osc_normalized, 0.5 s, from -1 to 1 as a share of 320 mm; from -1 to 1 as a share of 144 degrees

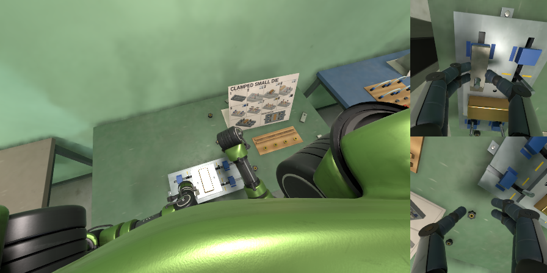R 339 -217 130, 0 0 -100, -64 77 0, 44, tips 0 -31 145, 12 31 146, -12 30 147. L 164 44 77, -3 0 -100, 100 6 -3, 21, tips 0 19 144, 12 -19 146, -12 -19 146. Base. Camera 91 -15 856, 42 -11 -90, -25 -97 0

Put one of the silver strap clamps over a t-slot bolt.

[-0.003, -0.021, 0.024, 0.000, 0.000, -0.011, 0.29, 0.000, 0.000, 0.000, 0.000, 0.000, 0.000, 0.000, 0.000, 0.000, -0.002, 0.002, -0.010, 0.000, 0.000, 0.000, 0.89, 0.000, 0.041, 0.025, 0.000, -0.037, 0.021, 0.000, -0.040, 0.022, 0.000, 0.000, 0.000]
